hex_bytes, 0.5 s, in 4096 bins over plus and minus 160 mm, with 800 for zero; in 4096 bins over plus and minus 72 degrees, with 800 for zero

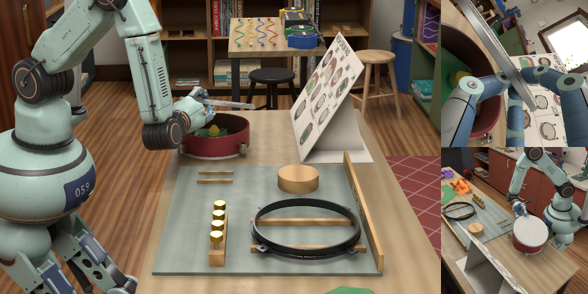R -57 531 1610, 37 1 93, 80 -51 -32, 0, tips 0 -4 146, 11 9 144, -5 4 145. Base. Camera 1538, -1 38 93, 100 3 0

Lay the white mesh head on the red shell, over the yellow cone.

6A27227F9800800800FFF8007C782A8438268357B083384F800800800
